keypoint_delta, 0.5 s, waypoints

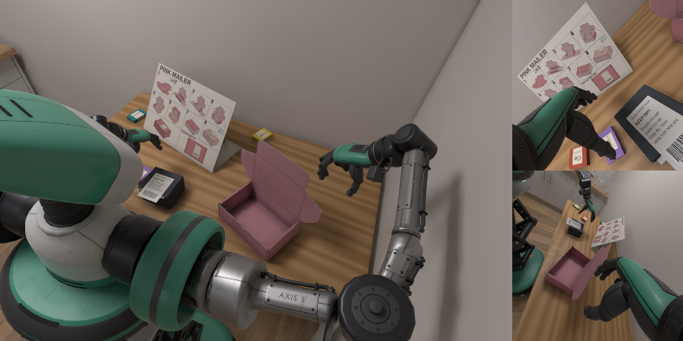R 236 571 485, -1 100 0, -72 -1 69, 62, tips 15 8 124, 24 85 125, 6 85 125, -10 40 66, -22 39 59. L -345 803 773, 3 100 3, -60 4 -80, 96, tips 15 12 123, 21 -106 124, 4 -106 125, -12 -107 122, -28 -101 104. Base. Camera 937, 5 74 67, 100 -6 0

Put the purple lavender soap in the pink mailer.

R500500500503500497497500504t500500500m500500500l501500500 L467513515501495488484504500t500499500i500500500m500500500r500500500l499497498 B500500500
